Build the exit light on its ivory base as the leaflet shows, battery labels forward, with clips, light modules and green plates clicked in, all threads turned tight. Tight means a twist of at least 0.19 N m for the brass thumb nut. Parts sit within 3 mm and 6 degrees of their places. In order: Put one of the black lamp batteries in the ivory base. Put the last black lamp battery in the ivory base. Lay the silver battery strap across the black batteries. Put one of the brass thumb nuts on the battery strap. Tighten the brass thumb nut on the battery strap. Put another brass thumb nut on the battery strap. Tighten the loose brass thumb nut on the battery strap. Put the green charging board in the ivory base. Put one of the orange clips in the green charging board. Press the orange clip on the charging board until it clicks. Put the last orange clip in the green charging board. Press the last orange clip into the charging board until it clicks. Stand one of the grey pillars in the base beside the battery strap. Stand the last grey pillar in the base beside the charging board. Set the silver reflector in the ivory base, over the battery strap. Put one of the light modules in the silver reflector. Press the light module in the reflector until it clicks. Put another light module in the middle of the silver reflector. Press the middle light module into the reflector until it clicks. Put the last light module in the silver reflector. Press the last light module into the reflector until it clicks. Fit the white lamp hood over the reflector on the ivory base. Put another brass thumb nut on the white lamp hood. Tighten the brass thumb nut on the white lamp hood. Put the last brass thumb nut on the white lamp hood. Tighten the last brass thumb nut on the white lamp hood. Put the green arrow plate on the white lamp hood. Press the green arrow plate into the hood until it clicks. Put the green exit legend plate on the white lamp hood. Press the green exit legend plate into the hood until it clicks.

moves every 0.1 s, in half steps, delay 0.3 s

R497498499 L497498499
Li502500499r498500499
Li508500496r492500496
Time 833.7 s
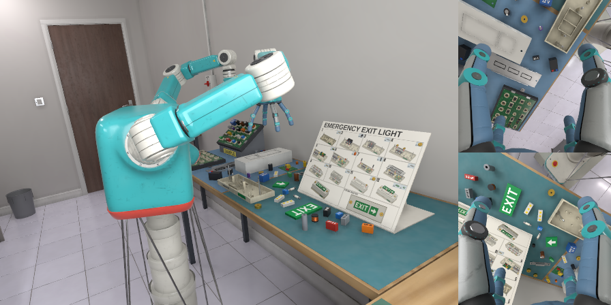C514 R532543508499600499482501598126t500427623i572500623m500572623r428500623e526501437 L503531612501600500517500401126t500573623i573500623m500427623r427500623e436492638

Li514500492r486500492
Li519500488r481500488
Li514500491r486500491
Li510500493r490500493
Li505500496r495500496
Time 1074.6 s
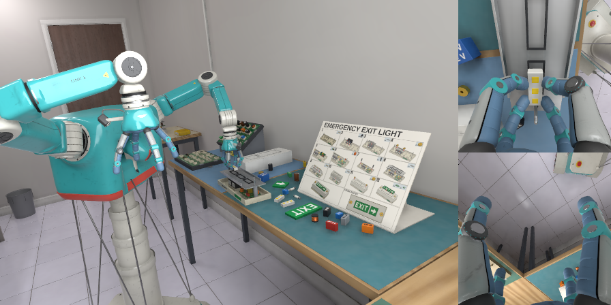C514 R448542426500600500580500560126t500427623i572500623m500572623r428500623e382504401 L496595576500600500462500408024t500520623i518500622m500483623r480500623e477504636

hold
L500500500501500502500i487499494m499515493r515499493
L500504500503500501500i487499494m499515493r515499493
L499508498i487499494m499515493r515499493
L498508501i487499494m499515493r515499493
L498508501i487499494m499515493r515499493
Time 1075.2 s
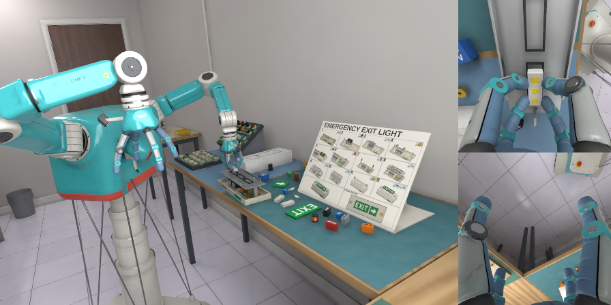C514 R448542426500600500580500560126t500427623i572500623m500572623r428500623e382504401 L496596576500600500462500408024t500520623i518500622m500482623r480500623e477505635

L498506501i487499494m498515493r515499493
Li487499494m498515493r515499493
Li487499494m498515493r515499493
Li487499494m498515493r515499493
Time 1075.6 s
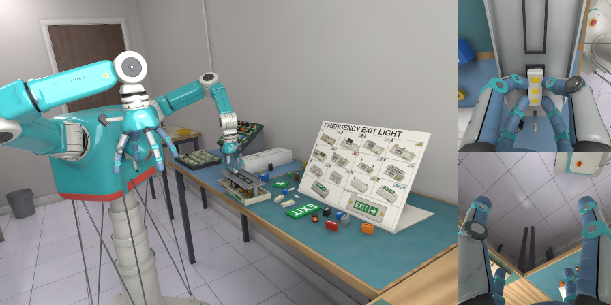C514 R448542426500600500580500560126t500427623i572500623m500572623r428500623e382504401 L496598576500600501461501408024t500520623i518500622m500482623r480500623e478506634

Li487499494m498515493r515499493
Lt500493497i490499496m499512495r512499495
Lt500498499i497500499m500504499r504500499
Lt500501500i501500500m500499500r499500500
Lt500502500i502500500m500498500r498500500
Lt500503500i503500500m500497500r497500500
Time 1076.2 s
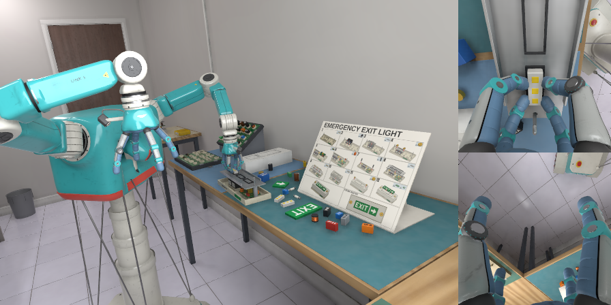C514 R448542426500600500580500560126t500427623i572500623m500572623r428500623e382504401 L496599576500600501461501408024t500520623i518500622m500482623r480500623e478506634

Lt500504500i504500500m500496500r496500500
Lt500505500i506500500m500493500r495500500
L498490501t500502500r497500500
L499480498t500501500
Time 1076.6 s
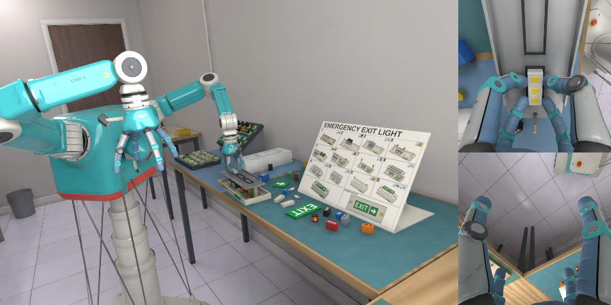C514 R448542426500600500580500560126t500427623i572500623m500572623r428500623e382504401 L496599576500600501461501408031t500524623i521500623m500479623r477500623e478506634

L500478496497500499500m500499500
L501484493
hold
hold
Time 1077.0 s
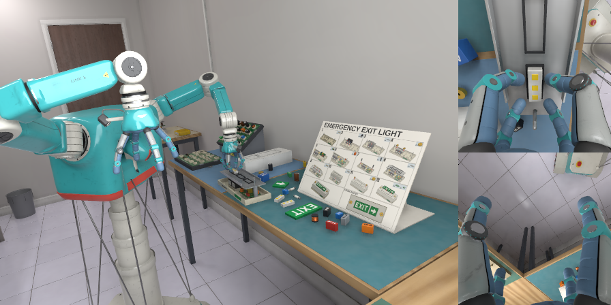C514 R448542426500600500580500560126t500427623i572500623m500572623r428500623e382504401 L496596575500600501461501408039t500526623i526500623m500474624r474500623e478505634

hold
Lt500496500i496500500m500505500r505500500
Lt500495500m500506500
Lt500495500i496500500m500506500r505500500
Lt500495500i495500500m500506500r506500500
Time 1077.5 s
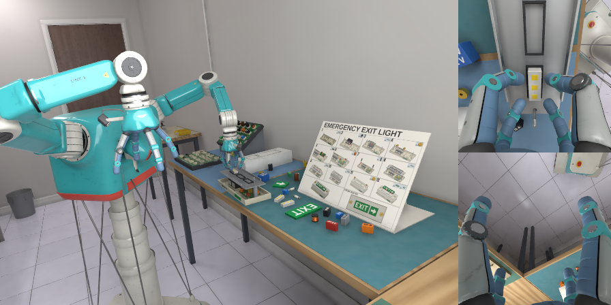C514 R448542426500600500580500560126t500427623i572500623m500572623r428500623e382504401 L496595575500600500462500408039t500526623i526500623m500474624r474500623e477505634

Lt500495500m500506500r506500500
Lt500495500i495500500m500506499r506500499
Lt500495500i495500500m500506499r506500499
Lt500495500i495500500m500506500r505500500
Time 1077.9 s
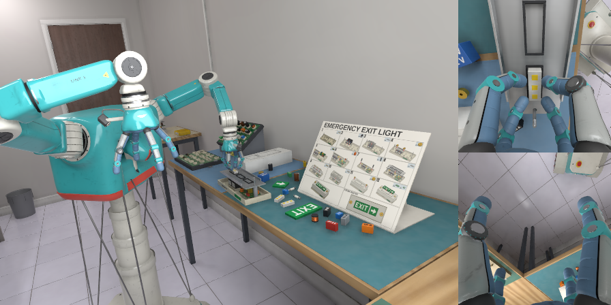C514 R448542426500600500580500560126t500427623i572500623m500572623r428500623e382504401 L496595575500600500461500408027t500520623i522500623m500480624r479500623e477505634

Lt500495500i495500500m500505500r504500500
Lt500495500i495500500m500505500r505500500
Lt500495500i495500500m500506500r505500500
Lt500495500i495500500m500506500r505500500
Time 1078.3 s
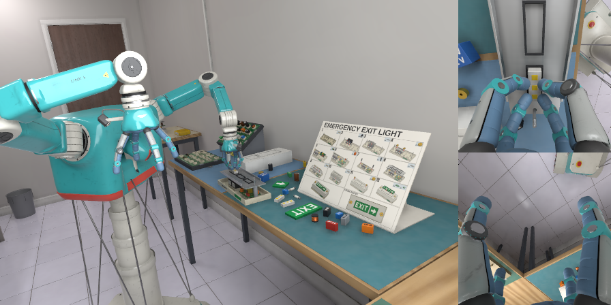C514 R448542426500600500580500560126t500427623i572500623m500572623r428500623e382504401 L496595575500600500461500408014t500514623i516500623m500487623r486500623e477505634

Lt500495500i495500500m500506500r505500500
L499500498t500495500i494500500m500505499r506500500
L499506498i494500500r506500499
L498510501t500497498i496500498m500505497r505500497
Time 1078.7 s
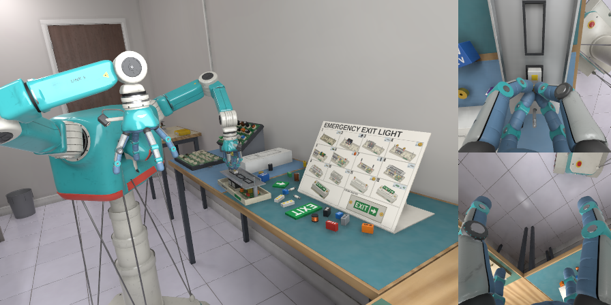C514 R448542426500600500580500560126t500427623i572500623m500572623r428500623e382504401 L496595575500600500461500408002t500508623i511500623m500492624r491500624e477505634

L498512501t500493496i491500495m500510495r510500495
L499516503
L499518503t500494497i492500496m500509496
L498522501r509500496
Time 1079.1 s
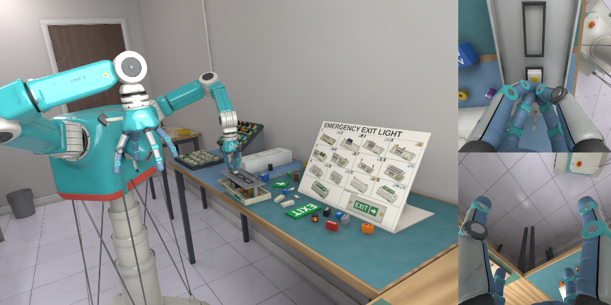C514 R448541426500600500580500560126t500427623i572500623m500572623r428500623e382504401 L496596574500600500461500408000t500506624i509500625m500493625r492500625e478505634

L496524502
L497526504
Lm500508496
Lr508500496
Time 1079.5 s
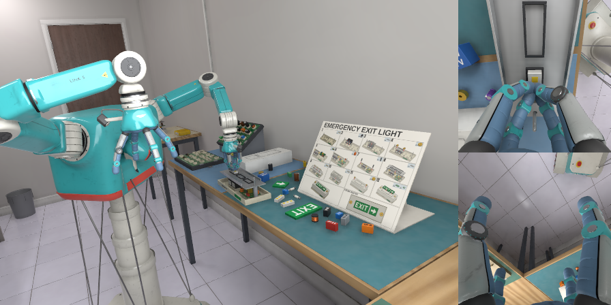C514 R448541426500600500580500560126t500427623i572500623m500572623r428500623e382504401 L496596574500600500462500408000t500506624i508500624m500494624r492500624e478506634

hold
Lt500495497i493500496
hold
L503498501500500500500t500490494i486500492m500515491r515500492
L501490502t500499498i495500496m500505496r506500496
L497482499t500516500i513500499m500486499r487500499
L497470488t500525500i524500500m500473500r475500500
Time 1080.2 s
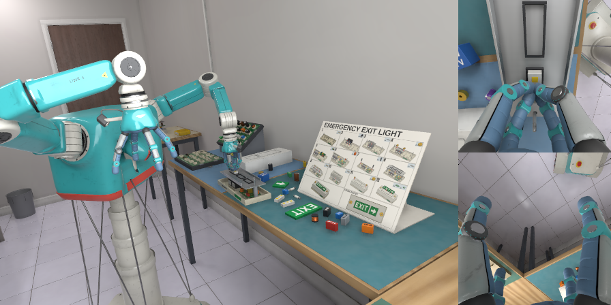C514 R447542426500600500580500560126t500427623i572500623m500572623r428500623e382504401 L496597574501600500462500408000t500506624i508500624m500494624r492500624e478506634

L506462471t500525500i524500500m500474500r476500500
L520466437500498500500r483500500
L528470404500496500500i508500500
L532478384500494500500
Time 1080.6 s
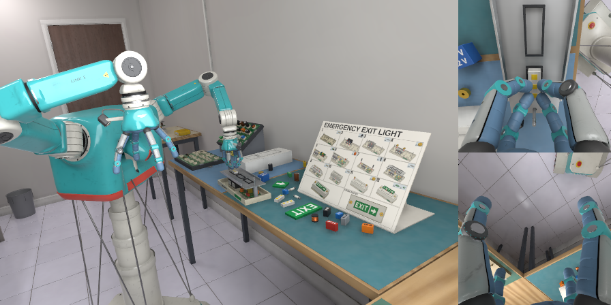C514 R448541427500600500580500560126t500427623i572500623m500572623r428500623e382504401 L496593573501600500462500408021t500519624i517500623m500484623r483500623e477504634

L532484379500494500500e517514385
L531490382500496500500e510522384
L529492392500498500500e503528392
L522496418500498500500
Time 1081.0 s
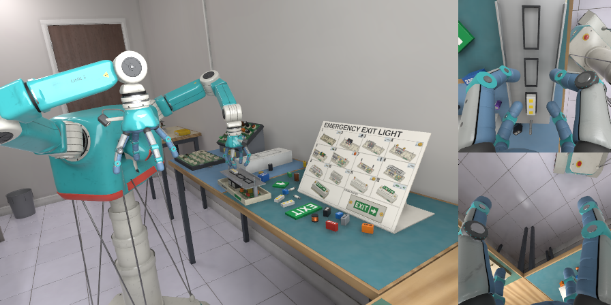C514 R448542426500600500580500560126t500427623i572500623m500572623r428500623e382504401 L502587555500600500464500407053t500534623i533500623m500467623r467500623e481505618

L514496446
L506498477
L502498495
hold
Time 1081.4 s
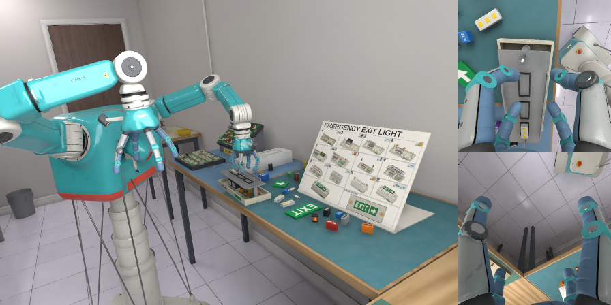C514 R448542426500600500580500560126t500427623i572500623m500572623r428500623e382504401 L509586532499600501466500406054t500534623i533500623m500467623r466500623e482510595

hold
B504500499
B517500496
B532500491
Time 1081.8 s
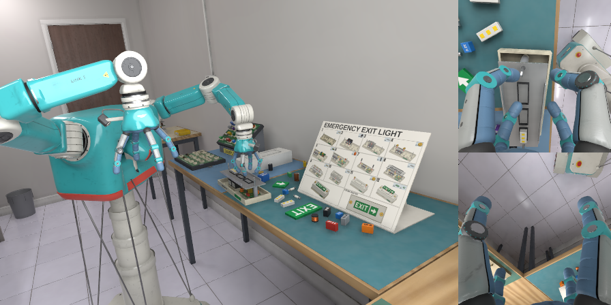C514 R448542426500600500580500560126t500427623i572500623m500572623r428500623e382504401 L510586529500600500466500406054t500534623i533500623m500467623r466500623e482511592

B542499487
B546499485
B542499488
B529498495
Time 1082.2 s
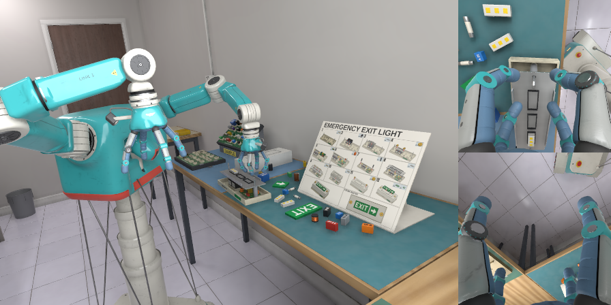C514 R456541423500600500580500559126t500427623i572500623m500572623r428500623e388504399 L519586525500600500465500406054t500534623i533500623m500467623r466500623e490511590

B514498501
hold
hold
hold
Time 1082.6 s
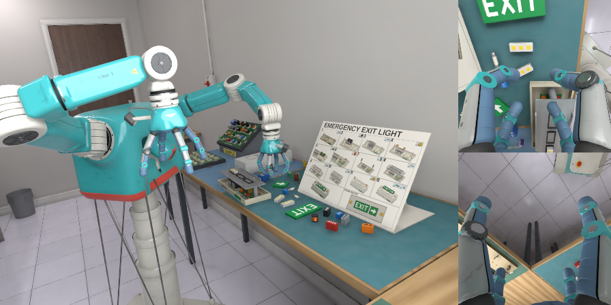C514 R467542417499600500583500556126t500427623i572500623m500572623r428500623e398504395 L534586516500600500462500408054t500534623i533500623m500467623r466500623e508511581

hold
hold
hold
hold
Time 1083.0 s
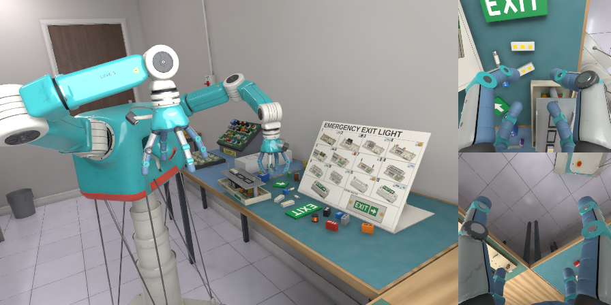C514 R467542417500600500582500557126t500427623i572500623m500572623r428500623e400504394 L534586517500600500462500407054t500534623i533500623m500467623r466500623e509511581

hold
hold
L505516496t500496500i496500500m500504500r504500500 B500500500
L513538489t500495500i495500500r505500500
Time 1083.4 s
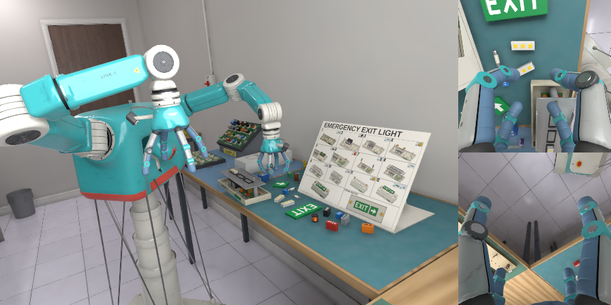C514 R467542417500600500582500557126t500427623i572500623m500572623r428500623e400504394 L534586517500600500462500407054t500534623i533500623m500467623r466500623e509511581

L522568482t500499500i499500500m500501500r501500500
L527590478t500496499i494500499m500506499r507500499
L524592477t500498500i499500500m500502500r502500500
L522580480499498498500t500496499i495500499m500505499r505500499
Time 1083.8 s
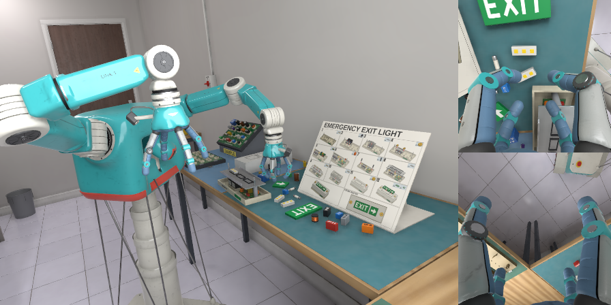C514 R467542418500600500582500557126t500427623i572500623m500572623r428500623e400504394 L536592515500600500462500407047t500530623i530500623m500469623r470500623e509514579

L512558488t500500501i501500500m500499500r499500500
L505536496
L502514499m500498501
L500502500
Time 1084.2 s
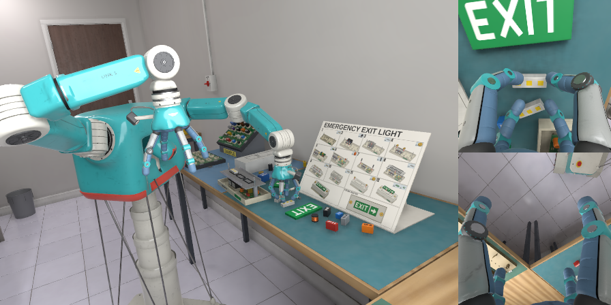C514 R467542417500600500582500557126t500427623i572500623m500572623r428500623e400504394 L541612511500600501463500407041t500527622i527500623m500473622r473500623e507531570

hold
hold
Lt500494499i496500500m500505500r504500500
Lt500494500
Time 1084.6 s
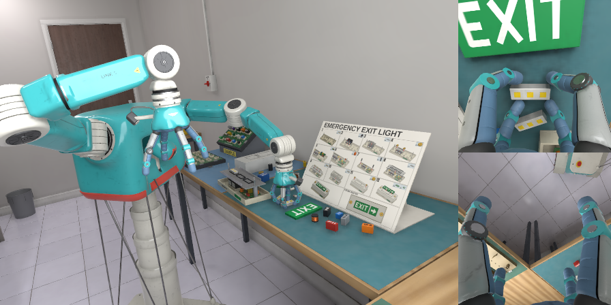C514 R467542417500600500582500557126t500427623i572500623m500572623r428500623e400504394 L542615510500600500463500407044t500529624i529500623m500471623r472500623e506536568

Lt500494500m500505500
Lt500495500i496500500m500505500r504500500
Lt500494500i496500501m500505500r504500501
Lt500495500m500505500r504500501
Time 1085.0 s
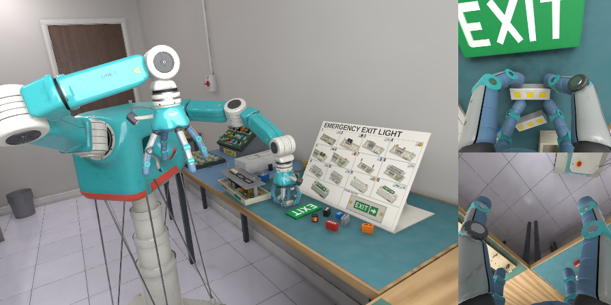C514 R467542417500600500582500557126t500427623i572500623m500572623r428500623e400504394 L542615510500600500463500407035t500524623i526500623m500475623r475500623e506536568

Lt500499500i495500500m500505500r505500500
Li494500500m500501500r500500499
Lt500500499i496500499
Lt500493497i494500497m500507497r508500497
